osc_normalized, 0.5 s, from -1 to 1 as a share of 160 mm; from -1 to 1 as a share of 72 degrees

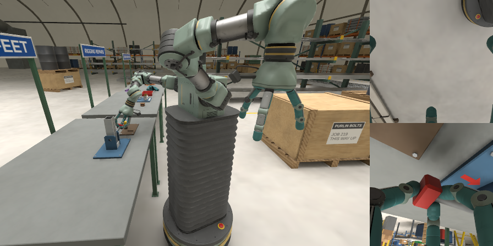R 466 -266 82, 48 -1 -88, 29 95 14, 22, tips 0 -24 146, 13 11 144, -12 11 144. L 165 587 358, 0 0 -100, 0 -100 0, 142, tips 0 82 147, 71 -41 147, -71 -41 147. Base. Camera 519 863 516, -39 -84 -37, -91 42 1

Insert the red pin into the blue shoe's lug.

[0.051, 0.116, -0.004, 0.008, 0.014, 0.009, 0.90, 0.000, 0.001, -0.006, 0.000, 0.000, 0.000, -0.004, -0.007, 0.002, 0.000, 0.000, 0.000, 0.000, 0.000, 0.000, -1.00, 0.000, 0.000, 0.000, 0.000, 0.000, 0.000, 0.000, 0.000, 0.000, 0.000, 0.000, 0.000]
